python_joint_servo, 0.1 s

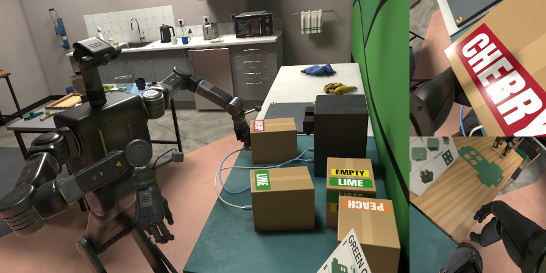R joints 88 41 -75 105 69 -104 117, 483 -176 256, -2 34 -94, 56 -78 -29, 32, tips 15 23 124, 24 71 125, 7 70 125, -10 40 66, -21 39 59. L joints 81 116 -108 105 -108 62 -61, 175 627 60, 32 -31 -89, 43 -79 43, 9, tips 11 -35 123, 23 -59 124, 0 -59 125, -10 -43 56, -22 -42 51. Torso joints 371. Base. Camera 1105 -635 857, -63 65 -42, 75 64 -13
right.servo_j([1.528, 0.721, -1.306, 1.831, 1.205, -1.817, 2.050])
right.gripper.move(0.032)
right.move_thumb(0.015, 0.023, 0.124)
right.move_index(0.024, 0.071, 0.125)
right.move_middle(0.007, 0.070, 0.125)
right.move_ring(-0.010, 0.040, 0.066)
right.move_little(-0.021, 0.039, 0.059)
left.servo_j([1.413, 2.021, -1.892, 1.835, -1.888, 1.076, -1.067])
left.gripper.move(0.009)
left.move_thumb(0.011, -0.035, 0.123)
left.move_index(0.023, -0.059, 0.124)
left.move_middle(0.000, -0.059, 0.125)
left.move_ring(-0.010, -0.043, 0.056)
left.move_little(-0.022, -0.042, 0.051)
torso.move(0.371)
base.move(0.000, 0.000, 0.000)

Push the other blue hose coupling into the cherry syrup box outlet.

right.servo_j([1.528, 0.718, -1.308, 1.825, 1.204, -1.817, 2.048])
right.move_index(0.023, 0.071, 0.126)
right.move_ring(-0.010, 0.041, 0.066)
right.move_little(-0.021, 0.039, 0.060)
left.servo_j([1.418, 2.000, -1.889, 1.821, -1.884, 1.068, -1.069])
left.gripper.move(0.000)
left.move_thumb(0.017, -0.068, 0.107)
left.move_index(0.021, -0.043, 0.117)
left.move_middle(0.006, -0.042, 0.115)
left.move_ring(-0.010, -0.043, 0.055)
